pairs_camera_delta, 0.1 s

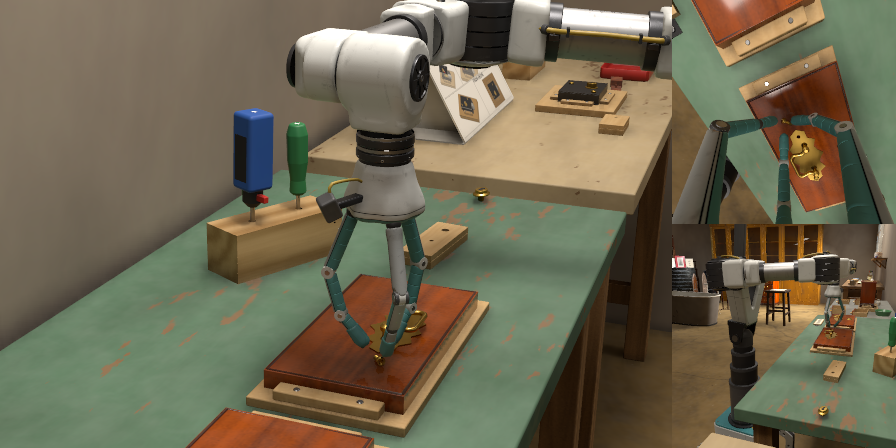R 49 124 1214, -1 94 34, -26 -33 91, 24, tips 0 -18 200, 16 10 200, -16 9 200. Base. Camera 1428, 1 -94 -33

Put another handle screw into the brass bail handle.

position x=-1 y=+8 z=+4 rotation rx=-0.5 ry=+0.3 rz=+0.6 grip=-4 thumb thumb_x=+0 thumb_y=+1 thumb_z=+0 index index_x=-1 index_y=-1 index_z=+0 middle middle_x=+1 middle_y=-1 middle_z=-1 | base forward=+0 left=+0 turn_left=+0.0
